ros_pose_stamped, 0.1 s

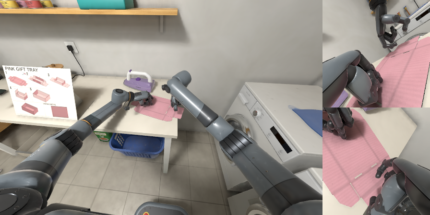R 637 -17 40, -41 -3 -91, 91 8 -41, 29, tips 17 15 108, 27 77 109, 6 44 75, -13 40 67. L 697 148 17, 26 -43 -86, -44 74 -51, 0, tips 24 -44 81, 23 -47 124, 6 -44 75, -13 -40 67. Base. Camera 132 10 537, 71 8 -70, 11 -99 0
right_pose: {position: {x: 0.6366, y: -0.0166, z: 0.0398}, orientation: {x: -0.660, y: -0.722, z: 0.152, w: 0.141}}
right_gripper: {position: 0.0287}
right_thumb: {thumb_x: 0.0173, thumb_y: 0.0152, thumb_z: 0.1078}
right_index: {index_x: 0.0268, index_y: 0.0773, index_z: 0.1090}
right_middle: {middle_x: 0.0056, middle_y: 0.0436, middle_z: 0.0748}
right_ring: {ring_x: -0.0131, ring_y: 0.0405, ring_z: 0.0665}
left_pose: {position: {x: 0.6969, y: 0.1478, z: 0.0167}, orientation: {x: -0.253, y: 0.931, z: -0.252, w: 0.070}}
left_gripper: {position: 0.0000}
left_thumb: {thumb_x: 0.0239, thumb_y: -0.0439, thumb_z: 0.0807}
left_index: {index_x: 0.0235, index_y: -0.0469, index_z: 0.1237}
left_middle: {middle_x: 0.0056, middle_y: -0.0436, middle_z: 0.0755}
left_ring: {ring_x: -0.0131, ring_y: -0.0404, ring_z: 0.0669}
base: {forward: 0.0000, left: 0.0000, turn_left: 0.000}

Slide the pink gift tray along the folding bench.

right_pose: {position: {x: 0.6366, y: -0.0168, z: 0.0395}, orientation: {x: -0.660, y: -0.722, z: 0.152, w: 0.141}}
right_thumb: {thumb_x: 0.0173, thumb_y: 0.0150, thumb_z: 0.1081}
right_index: {index_x: 0.0265, index_y: 0.0774, index_z: 0.1091}
right_middle: {middle_x: 0.0056, middle_y: 0.0436, middle_z: 0.0749}
right_ring: {ring_x: -0.0131, ring_y: 0.0400, ring_z: 0.0668}
left_pose: {position: {x: 0.6971, y: 0.1479, z: 0.0105}, orientation: {x: -0.254, y: 0.931, z: -0.252, w: 0.070}}
left_thumb: {thumb_x: 0.0241, thumb_y: -0.0439, thumb_z: 0.0806}
left_index: {index_x: 0.0235, index_y: -0.0464, index_z: 0.1239}
left_middle: {middle_x: 0.0056, middle_y: -0.0437, middle_z: 0.0754}
left_ring: {ring_x: -0.0130, ring_y: -0.0401, ring_z: 0.0669}
